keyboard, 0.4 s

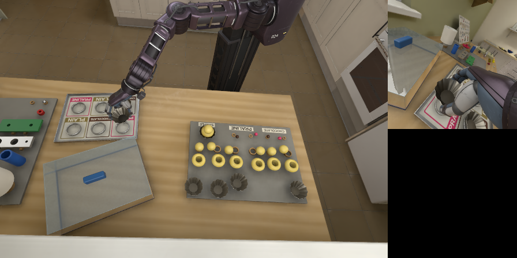R -232 652 406, 1 96 -28, -98 -4 -19, 51, tips 12 9 104, 20 75 105, 5 70 105, -8 35 48, -18 35 44. Base. Camera 770, 6 87 48, 100 -7 0

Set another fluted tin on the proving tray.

> a14 f57 w7 e2 x15
